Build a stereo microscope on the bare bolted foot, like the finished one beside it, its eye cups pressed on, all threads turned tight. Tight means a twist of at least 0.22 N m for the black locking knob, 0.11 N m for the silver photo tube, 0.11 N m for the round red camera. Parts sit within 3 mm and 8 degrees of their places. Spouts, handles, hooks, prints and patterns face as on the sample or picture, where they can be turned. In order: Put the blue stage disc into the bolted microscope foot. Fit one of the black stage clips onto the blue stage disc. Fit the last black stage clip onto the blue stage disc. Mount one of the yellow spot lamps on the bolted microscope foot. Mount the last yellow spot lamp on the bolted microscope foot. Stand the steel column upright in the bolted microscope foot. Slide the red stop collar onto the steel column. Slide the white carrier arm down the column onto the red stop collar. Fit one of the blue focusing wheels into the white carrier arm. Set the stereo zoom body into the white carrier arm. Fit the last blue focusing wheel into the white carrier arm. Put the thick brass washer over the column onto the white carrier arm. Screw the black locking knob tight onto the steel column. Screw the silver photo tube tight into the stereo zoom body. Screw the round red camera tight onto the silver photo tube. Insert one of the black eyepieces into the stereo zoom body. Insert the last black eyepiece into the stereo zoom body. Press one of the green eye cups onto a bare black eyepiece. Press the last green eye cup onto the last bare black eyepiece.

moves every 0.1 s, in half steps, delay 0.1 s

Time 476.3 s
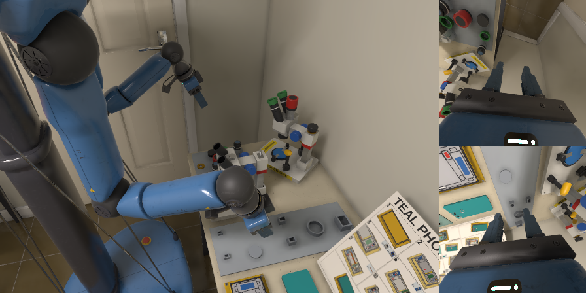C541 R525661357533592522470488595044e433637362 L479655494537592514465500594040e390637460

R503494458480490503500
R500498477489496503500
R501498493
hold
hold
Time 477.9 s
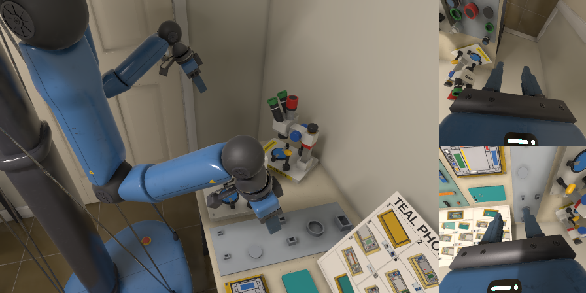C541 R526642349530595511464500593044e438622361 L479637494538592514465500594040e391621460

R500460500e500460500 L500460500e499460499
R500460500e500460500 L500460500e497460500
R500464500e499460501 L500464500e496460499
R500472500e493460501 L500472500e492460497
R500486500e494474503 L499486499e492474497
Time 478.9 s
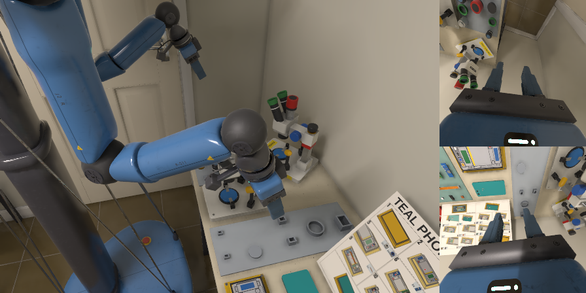C541 R526630349530595511464500593044e438607361 L479624494537592514465500594040e390607460

B500502495
B498508483
R499498501 B497515468
B496521455
B496526444
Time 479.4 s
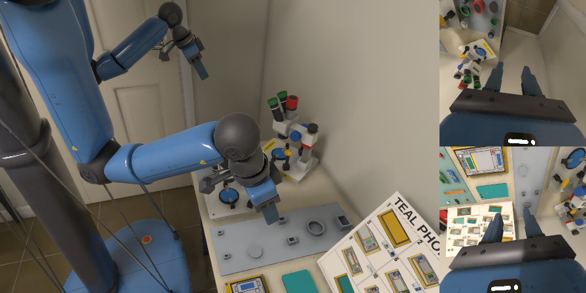C541 R520630344530595509471500596044e431607363 L483624491538592512471499596040e392607465

B495529436
B495531431
B496532430
B496531431
B496528437
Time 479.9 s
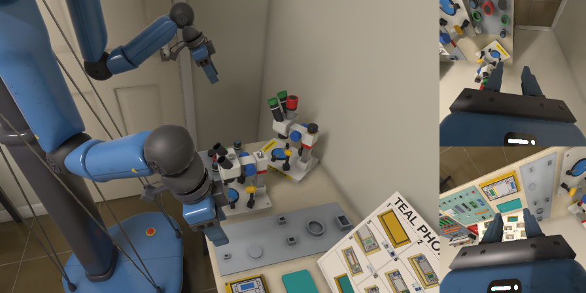C541 R492629331532595501496500600044e411607371 L494624483540592502496500600040e401607480

B496524446
B497519458
B498513471
B499506486
hold
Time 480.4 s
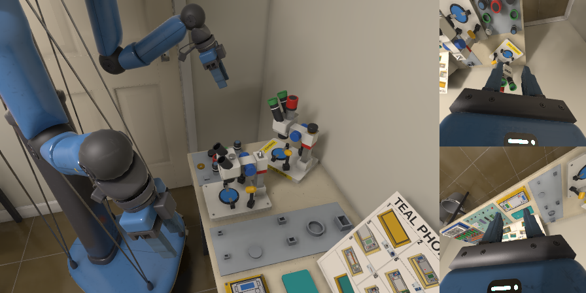C541 R474629326532595496513500599044e402607378 L501624476540592495513500599040e407607487

hold
hold
hold
hold
hold
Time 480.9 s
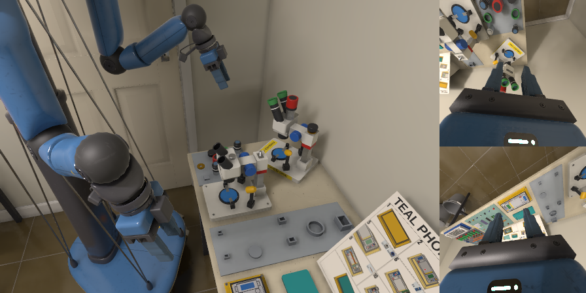C541 R474630325532595496513500599044e402607377 L501624475540592495513500599040e407607487

hold
hold
hold
hold
hold
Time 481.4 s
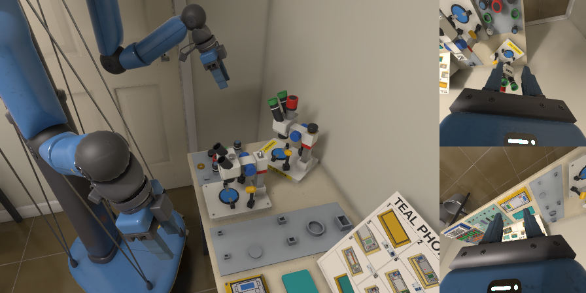C541 R474629326532595496513500599044e402607377 L501624475540592495513500599040e407607487

hold
hold
hold
L493520493501502501503
L485542484501504504500
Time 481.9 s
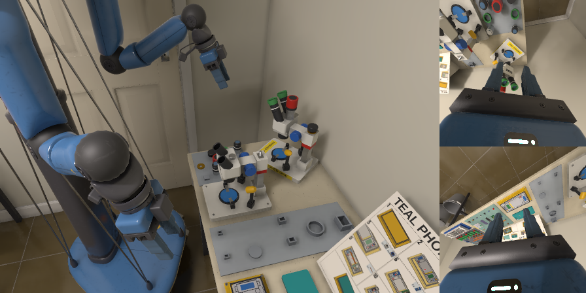C541 R474629326532595496513500599044e402607377 L501624475540592495513500599040e407607487

L475562474504506507500
L469578469506510509500
L462588464506514514500
L459590462507516518500
L459590459508520520500
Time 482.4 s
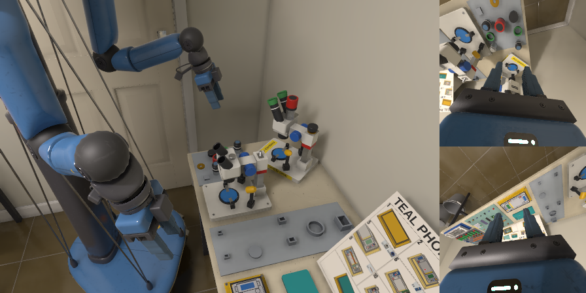C541 R474629326532595496513500599044e402607377 L492645467530595496522497597043e400606490

L458590460507524521500
L459590462506524523500
L461590463506522523500
L465592467504520521500
L470594473501516516500
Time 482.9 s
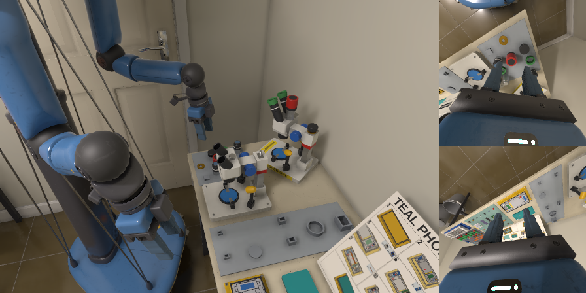C541 R474629326532595496513500599044e402607377 L481671456509600499543497590043e405607490

L477590480500512511500
L487580487500508508500
L493562496500504506500
L499540499
L500518500500502500500
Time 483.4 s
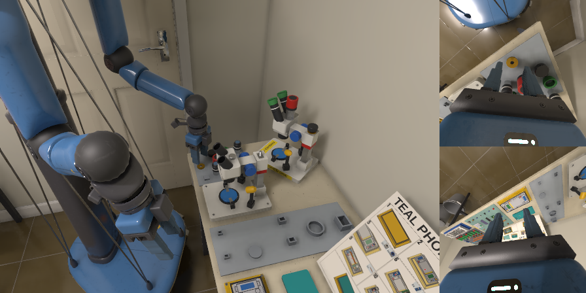C541 R474629326532595496513500599044e402607377 L477693452500600500551500586043e411607488

L500504500
hold
hold
hold
L500512497
L500524497500498500500
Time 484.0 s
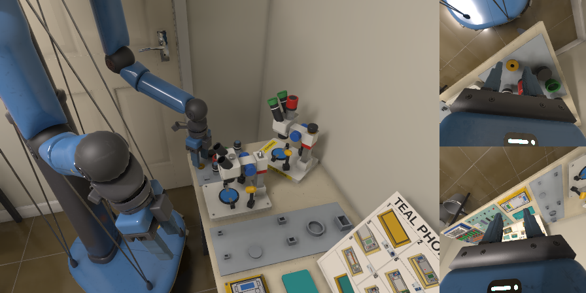C541 R474629326532595496513500599044e402607377 L477694452500600500552500586043e411607487

L501526499
L500522500
L500514500
L500504500
hold
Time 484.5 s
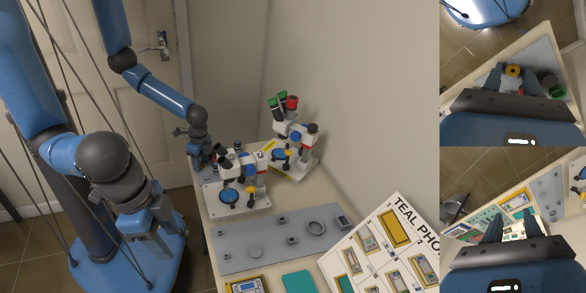C541 R474629326532595496513500599044e402607377 L477700452500600500551500586043e413607486

L499498501500500500460
L500500500500500500460
L500500500500500500460
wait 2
L500500500500500500469
hold
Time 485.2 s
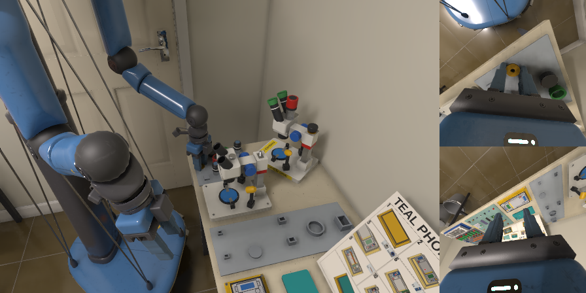C541 R474629326532595496513500599044e402607377 L477700452500600500551500586028e413607486

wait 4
L500476500
L501450499
L509426494
L513410490
L526402483
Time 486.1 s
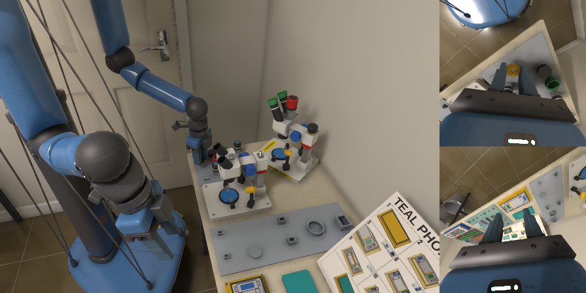C541 R474629326532595496513500599044e402607377 L478690451500600500551500586028e411607488

L535402476
L547408468
L557414463
L564420459501500499500
L567426456
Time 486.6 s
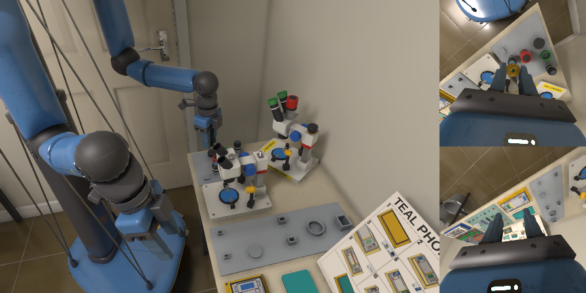C541 R474629326532595496513500599044e402607377 L490662443501600500551500586028e422607481

L569432454
L572436451
L577442449
L579450447499500499500
L582460447
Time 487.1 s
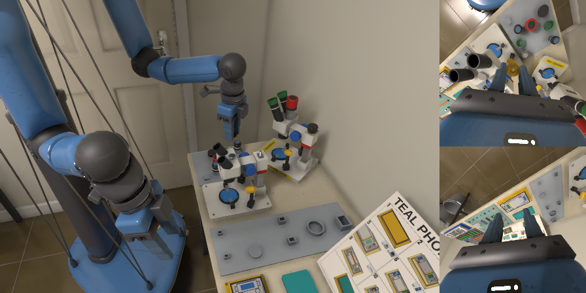C541 R474629326532595496513500599044e402607377 L511644430501600500551499586028e445600468

L578476448
L564504459
L544530473500500497500
L521540487
L506536497
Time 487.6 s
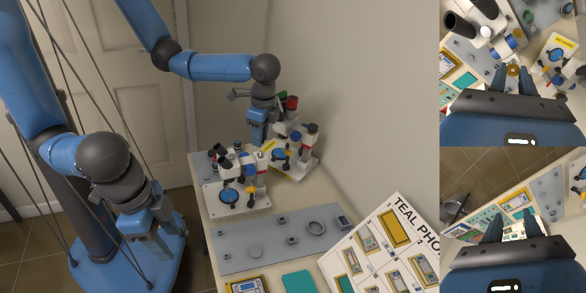C541 R474630326532595496513500599044e402607377 L528644418502600500551499586028e458591459

L499522501
L499508501
hold
hold
hold
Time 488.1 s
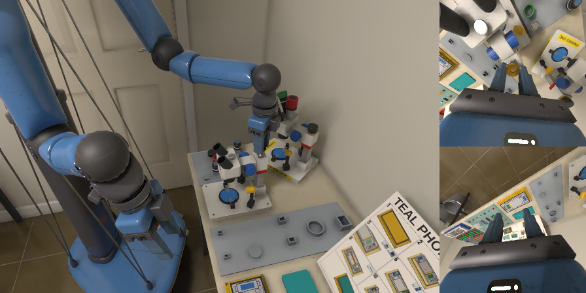C541 R474629326532595496513500599044e402607377 L528649418502600500551499586028e458591459

L499508501
L499514501501500501500
L500516500
L501514499
L500510500
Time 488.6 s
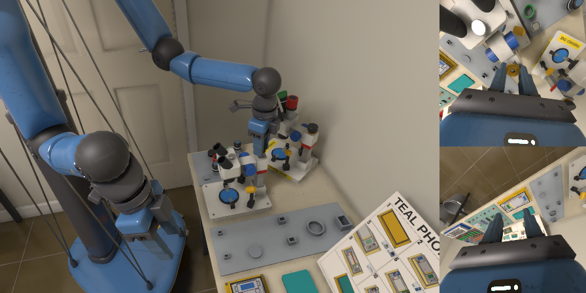C541 R474629326532595496513500599044e402607377 L528652418502600501551499586028e458590459

hold
hold
hold
hold
L500506500
L500512500
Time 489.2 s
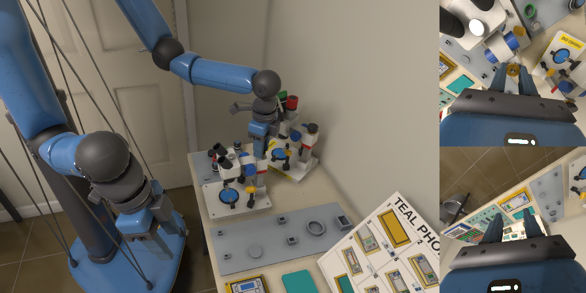C541 R474629326532595496513500599044e402607377 L528653418502600501551499586028e458591459

L500514500
L500512500
hold
hold
hold
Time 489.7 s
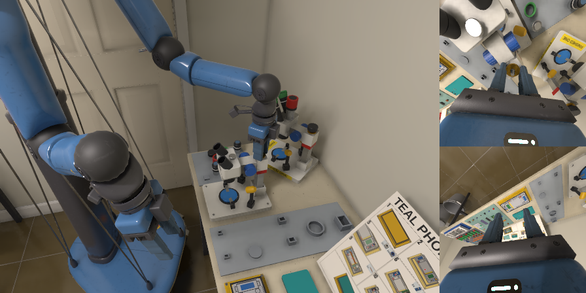C541 R474629326532595496513500599044e402607377 L528655418502600501551498586028e459590459

L499504501499500501510
L499504501499500501509
hold
hold
hold
hold
